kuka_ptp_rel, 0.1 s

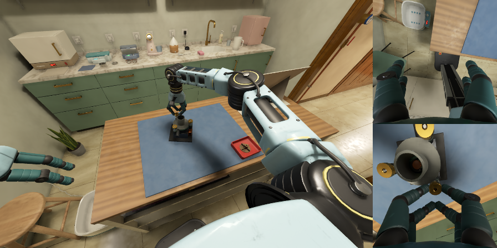R joints 95 28 -107 53 -77 81 153, 614 -247 118, 0 0 -100, 64 76 0, 18, tips 19 -16 131, 19 18 131, -19 7 127, -19 -5 127. L joints 131 63 -104 125 -62 98 -28, 352 213 296, 0 0 -100, 0 -100 0, 112, tips 19 66 131, 19 -66 131, -19 -66 131, -19 66 131. Torso joints 738. Base. Head -28 47. Camera 125 -38 578, 60 -33 -73, -47 -88 0

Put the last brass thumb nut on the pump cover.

R: PTP_REL {A1 -0.01, A2 -0.02, A3 -0.01, A4 -0.06, A5 0.02, A6 0.00, A7 -0.02}
R: GRIP(3.3)
